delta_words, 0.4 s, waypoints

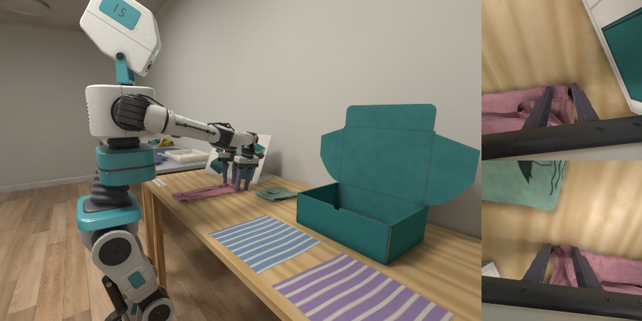R 4 387 1197, -17 98 1, -80 -13 -59, 44. L -64 388 1297, -5 99 -16, 86 12 49, 40. Base. Camera 405, 0 20 98, 100 0 0

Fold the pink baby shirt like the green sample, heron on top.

R left 5 down 3 near 3 tipaway 0 close 17 L left 5 down 1 near 3 tipaway 0 close 12 B500500500
